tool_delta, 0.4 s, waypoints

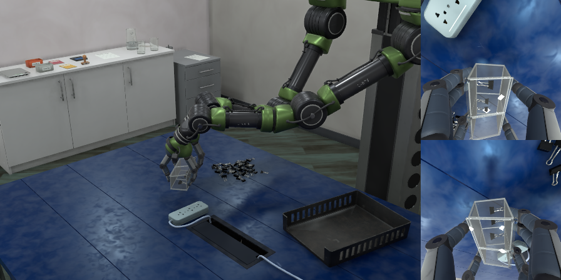R -98 753 1555, -5 98 -19, 98 1 -20, 52, tips 0 -34 145, 12 35 147, -12 35 146. L -117 752 1457, -3 100 2, -98 -3 20, 52, tips 0 33 145, 12 -37 146, -12 -36 147. Camera 817, -1 39 92, 100 2 0

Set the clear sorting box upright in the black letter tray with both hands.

R382585469496500483486t500515497i500488498m500489498 L607402443500501483486t500486497i500512498m500513498
